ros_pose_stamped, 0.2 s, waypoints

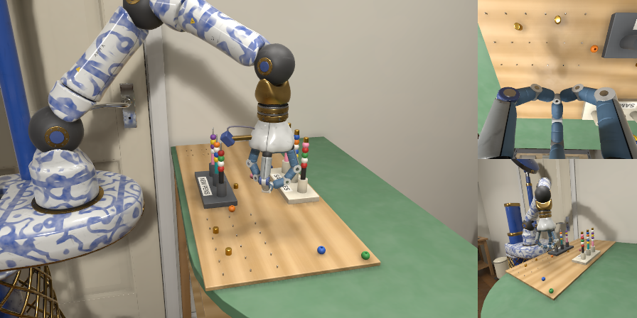R 497 -207 100, 0 -1 -100, 49 87 -1, 10, tips 0 -14 132, 11 7 132, -11 6 132. Base. Camera 275 -876 446, 21 90 -37, 97 -22 1
pose: {position: {x: 0.4975, y: -0.2070, z: 0.0996}, orientation: {x: 0.255, y: 0.967, z: -0.005, w: 0.004}}
gripper: {position: 0.0103}
thumb: {thumb_x: 0.0000, thumb_y: -0.0138, thumb_z: 0.1317}
index: {index_x: 0.0114, index_y: 0.0066, index_z: 0.1318}
middle: {middle_x: -0.0110, middle_y: 0.0060, middle_z: 0.1318}
base: {forward: 0.0000, left: 0.0000, turn_left: 0.000}

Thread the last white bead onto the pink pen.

pose: {position: {x: 0.4833, y: -0.1585, z: 0.1210}, orientation: {x: 0.255, y: 0.967, z: -0.004, w: -0.001}}
gripper: {position: 0.0000}
thumb: {thumb_x: 0.0000, thumb_y: -0.0115, thumb_z: 0.1301}
index: {index_x: 0.0076, index_y: 0.0049, index_z: 0.1291}
middle: {middle_x: -0.0075, middle_y: 0.0044, middle_z: 0.1295}
base: {forward: 0.0000, left: -0.0001, turn_left: 0.000}
